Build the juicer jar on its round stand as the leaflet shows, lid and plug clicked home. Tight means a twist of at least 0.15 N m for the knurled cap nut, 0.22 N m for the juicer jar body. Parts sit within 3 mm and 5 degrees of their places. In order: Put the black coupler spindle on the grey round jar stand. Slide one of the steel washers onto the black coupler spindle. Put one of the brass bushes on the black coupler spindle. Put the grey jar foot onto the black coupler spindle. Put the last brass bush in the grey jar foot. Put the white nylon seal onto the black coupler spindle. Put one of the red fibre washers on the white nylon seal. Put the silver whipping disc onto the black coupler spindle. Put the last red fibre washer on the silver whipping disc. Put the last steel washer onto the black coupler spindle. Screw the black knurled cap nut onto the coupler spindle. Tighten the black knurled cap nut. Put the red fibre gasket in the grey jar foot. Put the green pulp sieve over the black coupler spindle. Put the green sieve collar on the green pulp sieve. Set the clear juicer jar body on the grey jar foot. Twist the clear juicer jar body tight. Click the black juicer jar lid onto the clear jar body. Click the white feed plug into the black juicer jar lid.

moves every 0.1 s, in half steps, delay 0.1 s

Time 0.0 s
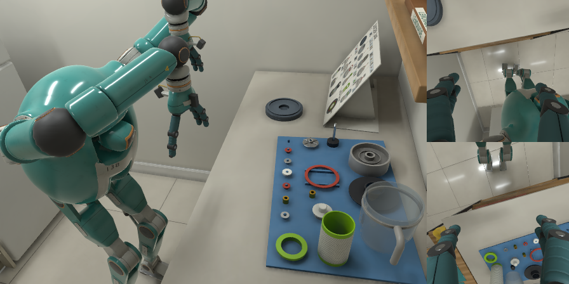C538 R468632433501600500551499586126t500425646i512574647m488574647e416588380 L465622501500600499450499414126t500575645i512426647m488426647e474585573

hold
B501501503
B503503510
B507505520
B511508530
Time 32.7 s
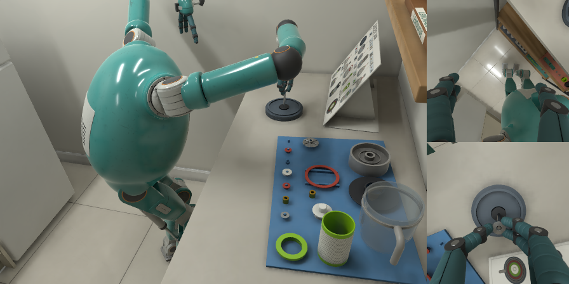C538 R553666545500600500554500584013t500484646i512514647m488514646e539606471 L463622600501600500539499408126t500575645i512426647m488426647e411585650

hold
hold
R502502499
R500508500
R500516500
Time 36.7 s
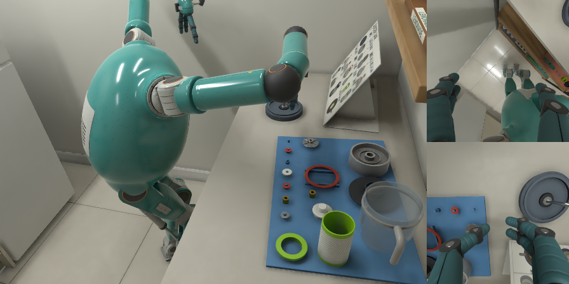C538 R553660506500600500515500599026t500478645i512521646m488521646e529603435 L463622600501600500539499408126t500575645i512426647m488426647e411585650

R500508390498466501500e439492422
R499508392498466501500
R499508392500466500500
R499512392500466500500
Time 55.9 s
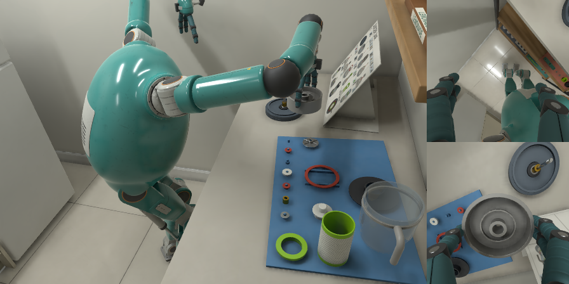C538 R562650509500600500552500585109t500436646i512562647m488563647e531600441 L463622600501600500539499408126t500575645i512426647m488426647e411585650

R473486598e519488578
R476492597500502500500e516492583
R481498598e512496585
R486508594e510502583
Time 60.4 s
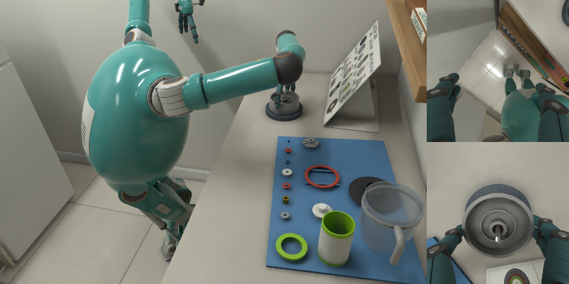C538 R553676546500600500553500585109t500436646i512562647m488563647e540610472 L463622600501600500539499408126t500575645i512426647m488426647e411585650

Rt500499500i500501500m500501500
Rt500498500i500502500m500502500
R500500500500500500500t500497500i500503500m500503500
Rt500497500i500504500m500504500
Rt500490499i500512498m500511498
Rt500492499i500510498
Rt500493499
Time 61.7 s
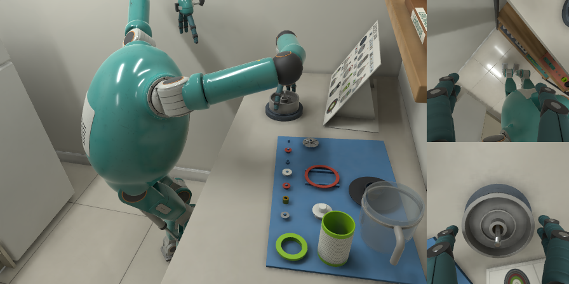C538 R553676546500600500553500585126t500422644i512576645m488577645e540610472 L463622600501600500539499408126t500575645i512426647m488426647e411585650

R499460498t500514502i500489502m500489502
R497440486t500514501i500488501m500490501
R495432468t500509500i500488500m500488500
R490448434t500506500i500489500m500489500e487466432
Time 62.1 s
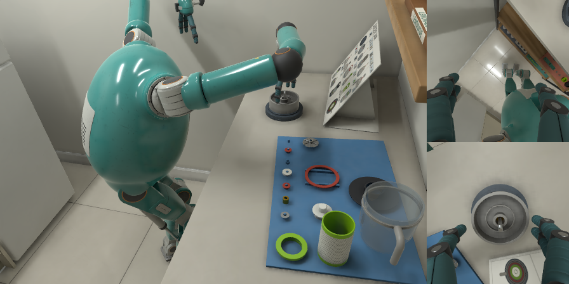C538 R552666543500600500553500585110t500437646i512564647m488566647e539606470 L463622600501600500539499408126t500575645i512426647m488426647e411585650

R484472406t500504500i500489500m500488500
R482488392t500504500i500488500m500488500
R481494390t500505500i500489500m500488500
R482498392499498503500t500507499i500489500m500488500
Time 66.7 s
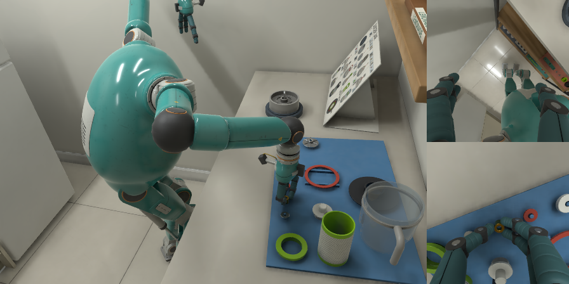C538 R533684420500600500551500586009t500486645i512512646m488513647e467601394 L463622600501600500539499408126t500575645i512426647m488426647e411585650

Rt500505498i500498499m500497499
Rt500510497i500495498m500494498
Rt500508497i500496498
Ri500494498m500494498
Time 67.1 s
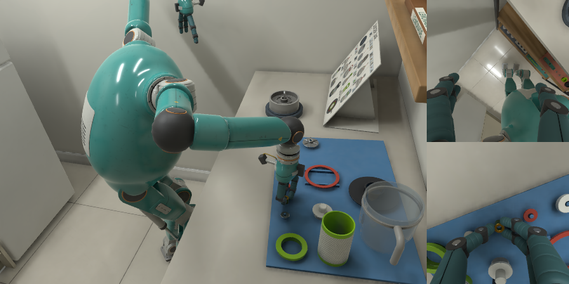C538 R533684420500600500551500586008t500487645i512512647m488512646e467601394 L463622600501600500539499408126t500575645i512426647m488426647e411585650

hold
hold
R500484500m500494498
R502468506
R507454532
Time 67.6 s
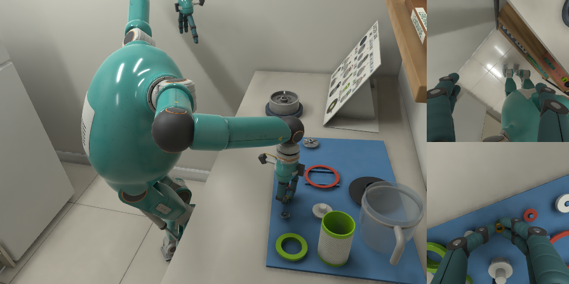C538 R533683420500600500551500586007t500488645i512511646m488512646e467601394 L463622600501600500539499408126t500575645i512426647m488426647e411585650

R511448562e522506501
R514450582e541508503
R516454594
R518460600
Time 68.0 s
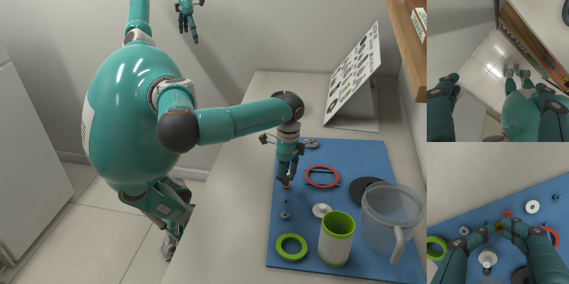C538 R535672431500600500551500586007t500488645i512511646m488512646e471602394 L463622600501600500539499408126t500575645i512426647m488426647e411585650

R518464600
R516466602500502500500
R516468602
R516470602
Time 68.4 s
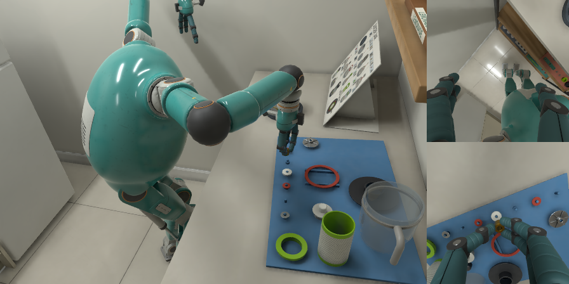C538 R539664453500600499551500586007t500488645i512511646m488512646e488601398 L463622600501600500539499408126t500575645i512426647m488426647e411585650

R518470602
R518472602
R517472604
R517474604e577490575
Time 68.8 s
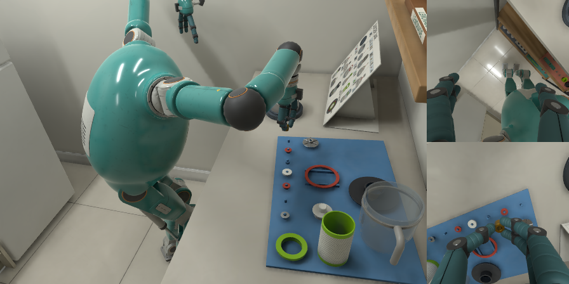C538 R542657479500600500552500586007t500488645i512511646m488512646e512601413 L463622600501600500539499408126t500575645i512426647m488426647e411585650

R518476606500502500500e571486583
R517476604
R516478602
R519480604
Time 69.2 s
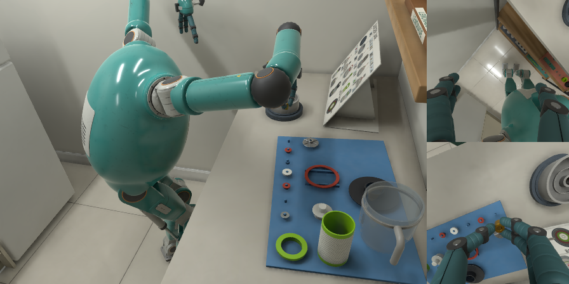C538 R546651502500600499553501585007t500488645i512511646m488512646e527599433 L463622600501600500539499408126t500575645i512426647m488426647e411585650

R517482604
R518484606502502499500e532488599
R518488606
R517494604t500507497
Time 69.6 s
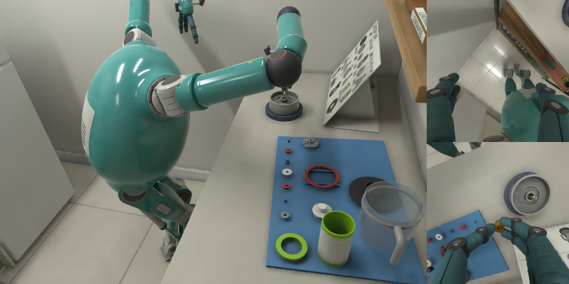C538 R549647522499600500553501585007t500488645i512511646m488512646e534597450 L463622600501600500539499408126t500575645i512426647m488426647e411585650

R515502598t500508497i500493497m500493497
R512516572501500497500t500509496i500492497m500492497
R507530540
R503528514
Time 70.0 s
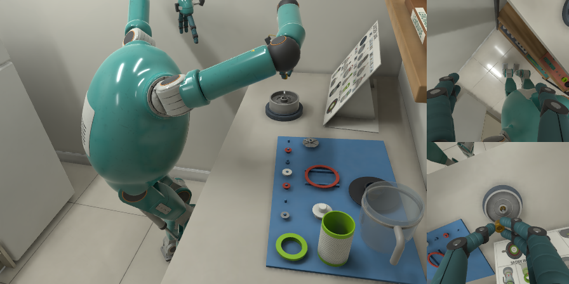C538 R552648543499600500553501585007t500488645i512511646m488512646e537598470 L463622601501600500539499408126t500575645i512426647m488426647e411585650

R501516502
R500508500
R500504500
hold
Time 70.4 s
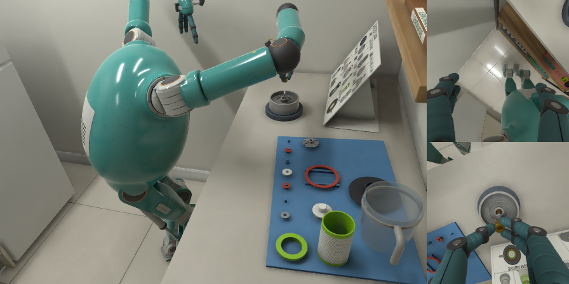C538 R553652545500600500553500585006t500488645i512511646m488512646e538600472 L463622600501600500539499408126t500575645i512426647m488426647e411585650

hold
hold
hold
R498514501
R498530501e502506499
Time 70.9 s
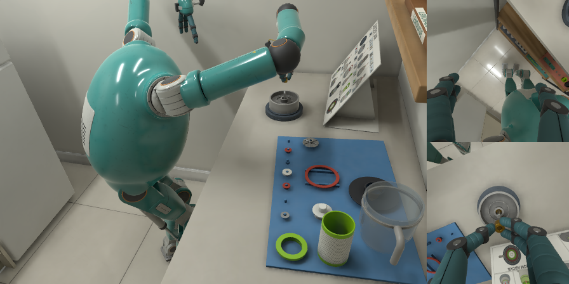C538 R553653545500600500553500585006t500488645i512511646m488512646e538600471 L463622600501600500539499408126t500575645i512426647m488426647e411585650

R498538501
R498536501
R500528500
R502514499
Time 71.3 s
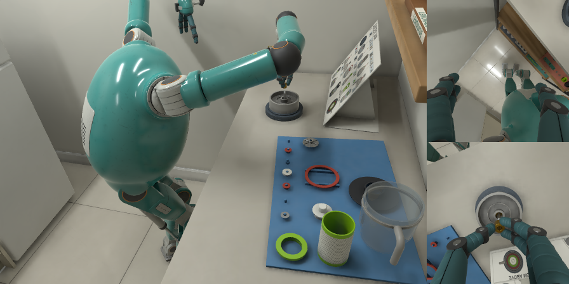C538 R552661545500600500553500585006t500488645i512511646m488512646e538603471 L463622600501600500539499408126t500575645i512426647m488426647e411585650

R502506499
R502506499
R502506499
R500504500
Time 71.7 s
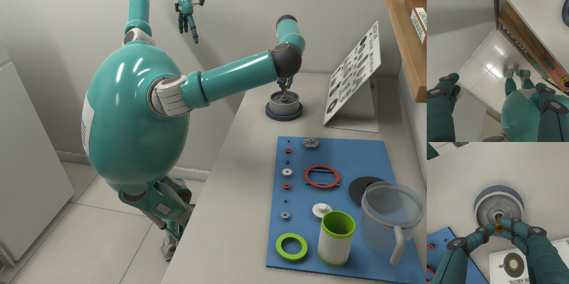C538 R553662545500600500553500585006t500488645i512511646m488512646e539604471 L463622600501600500539499408126t500575645i512426647m488426647e411585650

hold
hold
hold
R500502500
R500506500
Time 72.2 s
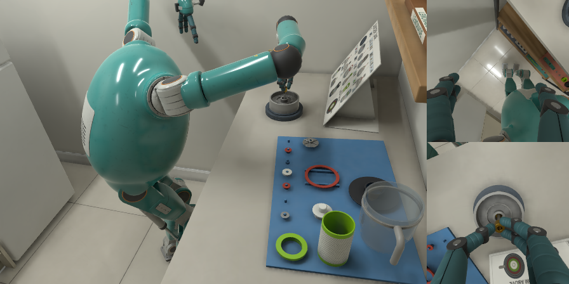C538 R553663545500600500553500585006t500488645i512511646m488512646e539604471 L463622600501600500539499408126t500575645i512426647m488426647e411585650

R498518501
R498528501
R500530500
R500526500
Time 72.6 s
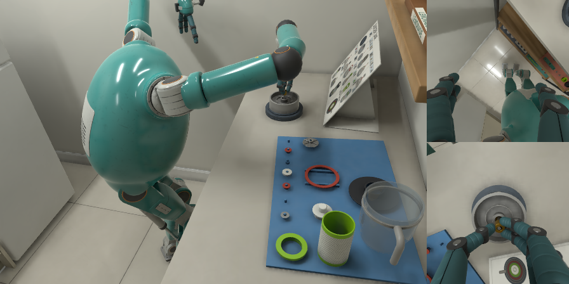C538 R553668545500600500553500585006t500488645i512511646m488512646e539607471 L463622600501600500539499408126t500575645i512426647m488426647e411585650

R498518501
R500510500
R502504499
hold
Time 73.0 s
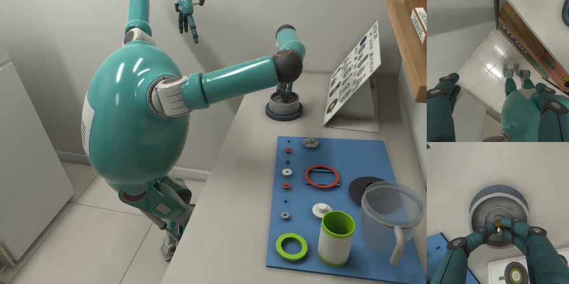C538 R553671545500600500553500585006t500488645i512511646m488512646e540608471 L463622600501600500539499408126t500575645i512426647m488426647e411585650

R503500501
R501500502
R499500503
R496500501
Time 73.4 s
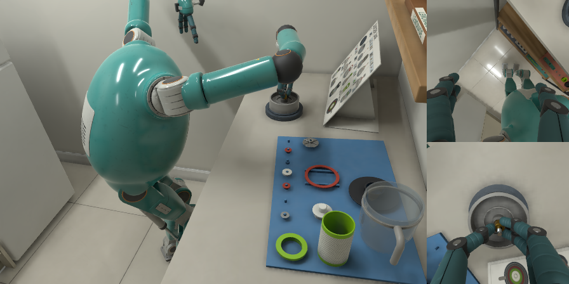C538 R553671545500600500553500585006t500488645i512511646m488512646e540608471 L463622600501600500539499408126t500575645i512426647m488426647e411585650

hold
R499500498
hold
R501500497
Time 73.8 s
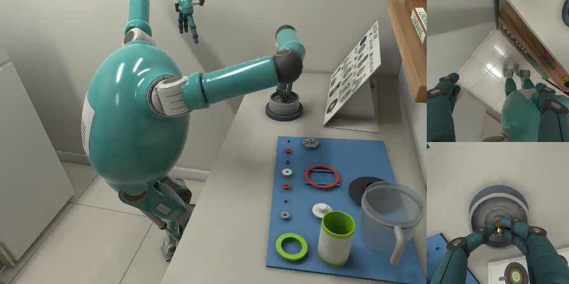C538 R552671545500600500553500585006t500488645i512511646m488512646e540608471 L463622600501600500539499408126t500575645i512426647m488426647e411585650

R501500497
R502500499
R500506500
R498510501
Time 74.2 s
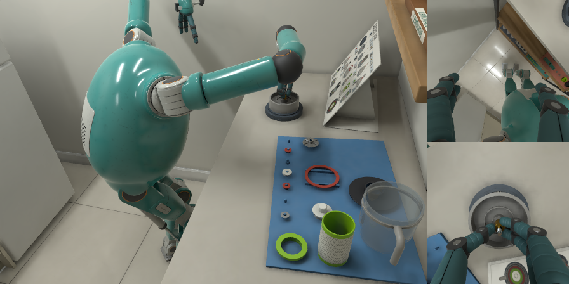C538 R553671545500600500553500585006t500488645i512511646m488512646e540608471 L463622600501600500539499408126t500575645i512426647m488426647e411585650

hold
hold
hold
Rt500504498i500496498m500496498
Rt500499500i500499500m500499500
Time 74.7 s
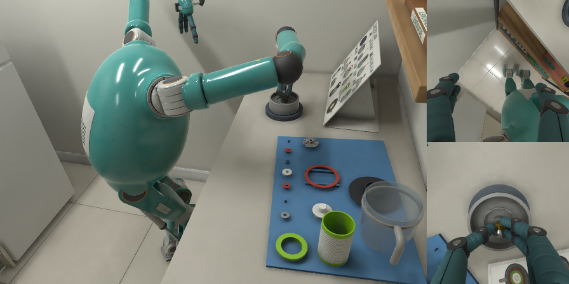C538 R553672545500600500553500585006t500488645i512511646m488512646e540609471 L463622600501600500539499408126t500575645i512426647m488426647e411585650

Rt500499500i500502500m500502500
Rt500498500i500503500m500503500
Rt500497500i500504500m500504500
Rt500493500i500508500m500508500
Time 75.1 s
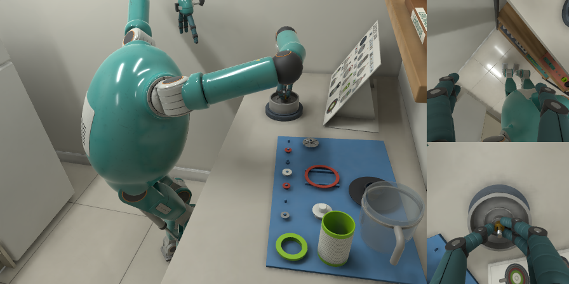C538 R552672545500600500553500585011t500485645i512513646m488514646e540609471 L463622600501600500539499408126t500575645i512426647m488426647e411585650

Ri500508500m500508500
Ri500505500m500508500
Rm500502500
hold
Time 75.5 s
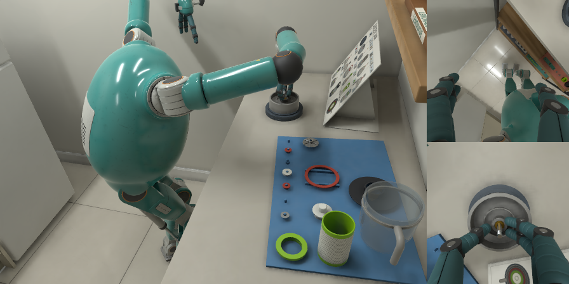C538 R552672545500600500553500585025t500479645i512520646m488522646e540609471 L463622600501600500539499408126t500575645i512426647m488426647e411585650

hold
Rm500499500
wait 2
R501484502t500492500i500508500m500507500
R501468497
R497452480e493468479
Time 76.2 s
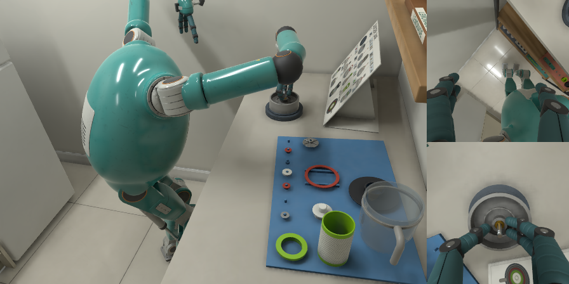C538 R553671545500600500553500585028t500477645i512522646m488522646e540608471 L463622600501600500539499408126t500575645i512426647m488426647e411585650

R493448456
R490460427
R487480407
R486494399
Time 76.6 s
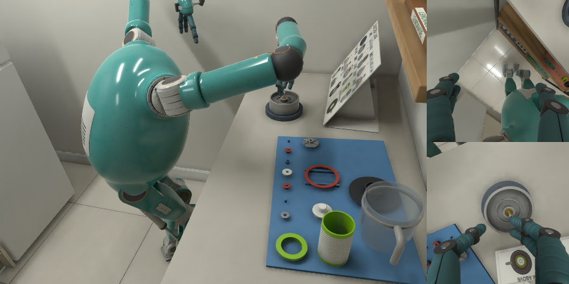C538 R551661536500600500553499585040t500471645i512528646m488528646e538603462 L463622600501600500539499408126t500575645i512426647m488426647e411585650

R484498400498498501500
R484502400
R486506397501498502500
R486508397e448498406
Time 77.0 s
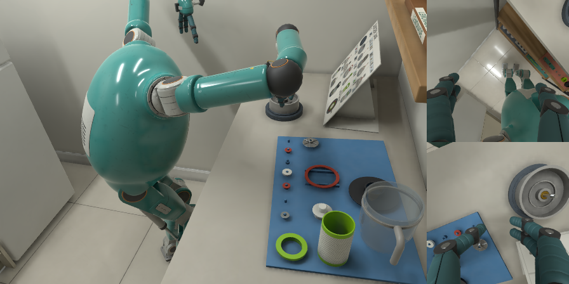C538 R548661511501600500552500585040t500471645i512528646m488528646e529602434 L463622600501600499539499408126t500575645i512426647m488426647e411585650

R484510398e443494416
R484512400
R484514400
R484518400498498501500
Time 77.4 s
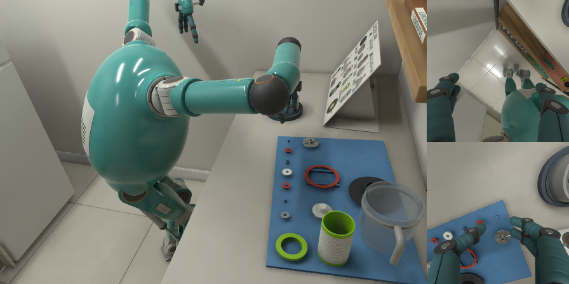C538 R545663491500600501552499585040t500471645i512528646m488528646e519602420 L463622600501600500539499408126t500575645i512426647m488426647e411585650

R485520402
R485522402
R487526401
R486532405
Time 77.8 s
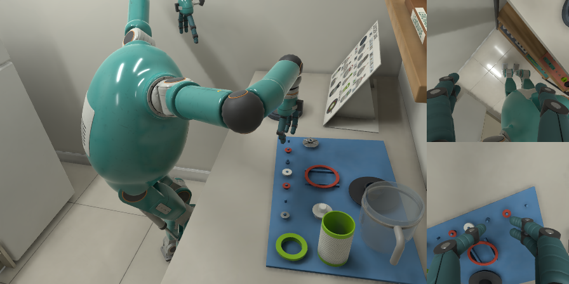C538 R541668466500600500551499586040t500471645i512528646m488528646e497601403 L463622600501600500539499408126t500575645i512426647m488426647e411585650

R487536413499498503500e434502468
R491540437e457502481
R495538466500500500500
R497528484
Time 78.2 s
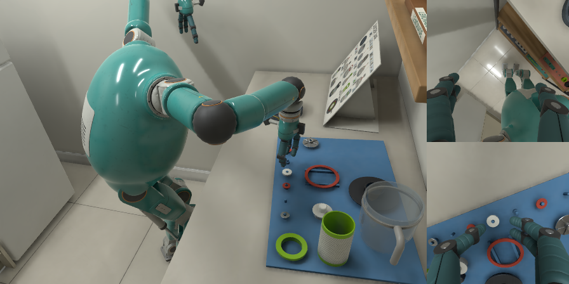C538 R539675451500600500550500586040t500471645i512528646m488528646e488601398 L463622600501600500539499408126t500575645i512426647m488426647e411585650

R501516496
R500508500
R501504502
hold
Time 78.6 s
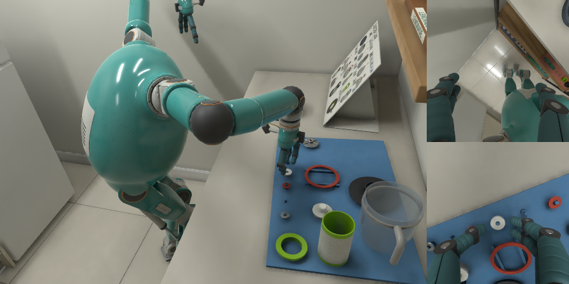C538 R539679449500600500551500586040t500471645i512528646m488528646e487601398 L463622600501600500539499408126t500575645i512426647m488426647e411585650

hold
hold
R499512496
R500524494
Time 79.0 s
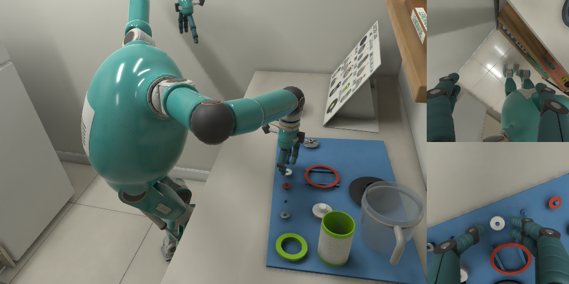C538 R539680449500600500551500586040t500471645i512528646m488528646e488601398 L463622600501600500539499408126t500575645i512426647m488426647e411585650

R501528496
R502522499
R500512500
hold
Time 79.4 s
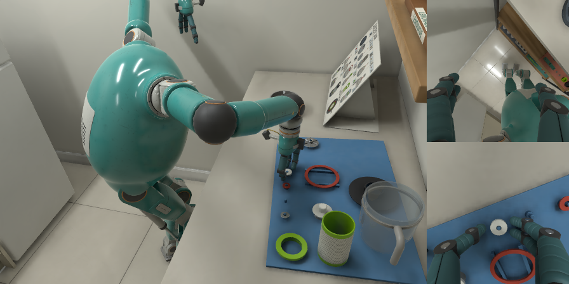C538 R539685448500600500551500586040t500471645i512528646m488528646e489601399 L463622600501600500539499408126t500575645i512426647m488426647e411585650

hold
hold
Rt500505500i500496500m500496500
hold
Ri500496500m500496500
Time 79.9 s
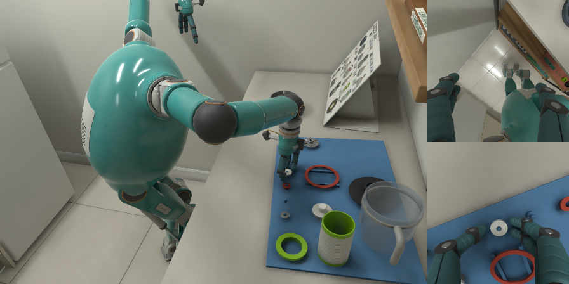C538 R539685448500600500551500586034t500474645i512526646m488526646e489601399 L463622600501600500539499408126t500575645i512426647m488426647e411585650

Rt500504500i500496500m500496500
Rt500504500i500496500m500496500
Rt500504500i500496500m500496500
Rt500504500i500496500m500496500
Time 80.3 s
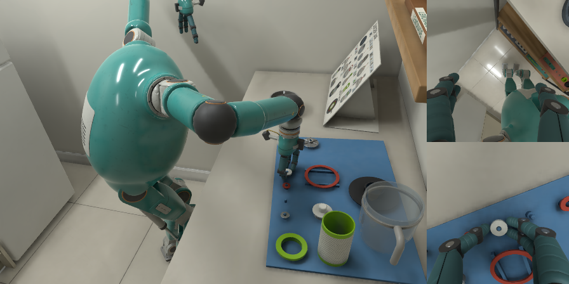C538 R539685448500600500551500586026t500478645i512522646m488522646e489601399 L463622600501600500539499408126t500575645i512426647m488426647e411585650

Rt500504500i500496500m500496500
Rt500499500i500496500m500501500
Ri500499500
Rt500505498i500498499m500497499
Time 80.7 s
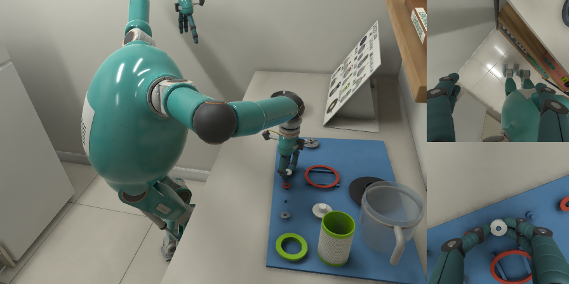C538 R539685448500600500551500586023t500479646i512518647m488521647e489601399 L463622600501600500539499408126t500575645i512426647m488426647e411585650

Rt500510497i500496498m500494498
Rt500506498i500498499m500496499
Rt500505499i500497499m500495499
Rt500506498i500496499m500494499
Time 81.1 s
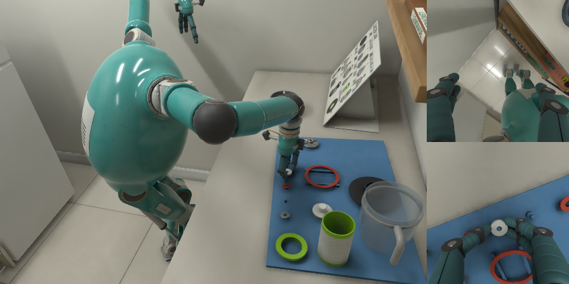C538 R539685448500600500551500586021t500481645i512518646m488521646e489601399 L463622600501600500539499408126t500575645i512426647m488426647e411585650

Rm500493498
Rt500507498i500495499
R500492500
R501476502
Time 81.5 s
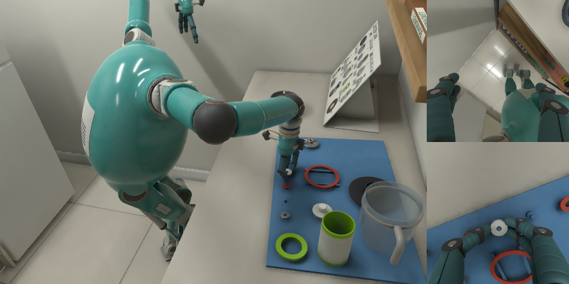C538 R539685448500600500551500586020t500481645i512518646m488520646e488601399 L463622600501600500539499408126t500575645i512426647m488426647e411585650

R503460516
R506446540
R510442566
R514446582
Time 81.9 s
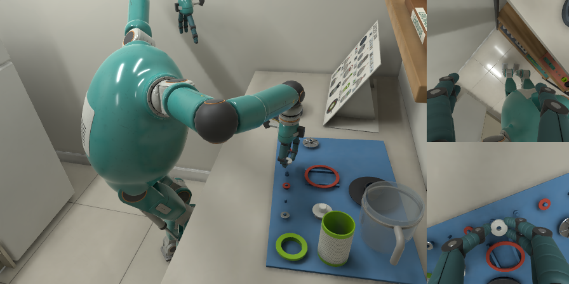C538 R540674456500600500551500586020t500481645i512518646m488520646e492601400 L463622600501600500539499408126t500575645i512426647m488426647e411585650

R515450592500502500500t500508497i500495498m500493498
R514456595
R514458597
R514460597e575494563
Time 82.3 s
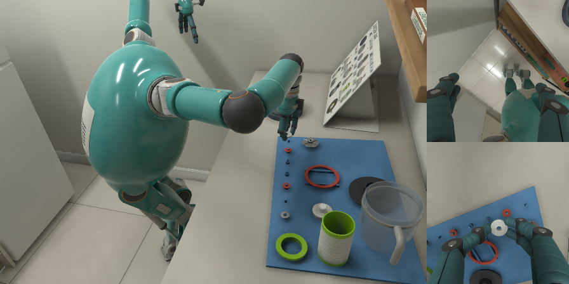C538 R543663477500600500551500586020t500482645i512518646m488520646e509602410 L463622600501600500539499408126t500575645i512426647m488426647e411585650

R514462597e571492571
R515464598500502500500e567490576
R515468598e560488583
R516466600
